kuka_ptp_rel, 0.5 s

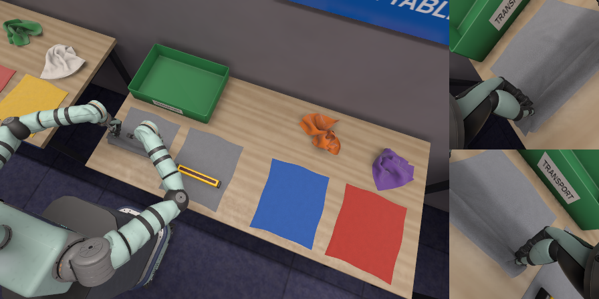R joints 58 34 -46 87 94 -118 92, 496 -121 46, -53 1 -85, 85 -2 -53, 0, tips 10 33 106, 18 41 105, 2 42 106. L joints 67 35 -61 84 97 -105 90, 499 90 46, -52 1 -85, -85 2 53, 0, tips 13 -31 105, 18 -42 105, 4 -40 105. Torso joints 244. Base. Camera 252 -554 1122, 32 12 -94, 36 -93 0

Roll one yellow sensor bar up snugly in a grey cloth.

R: PTP_REL {A1 1.47, A2 -1.90, A3 0.22, A4 -5.84, A5 0.51, A6 0.49, A7 -3.30}
L: PTP_REL {A1 0.94, A2 -2.26, A3 0.25, A4 -6.14, A5 1.28, A6 -0.08, A7 -3.67}
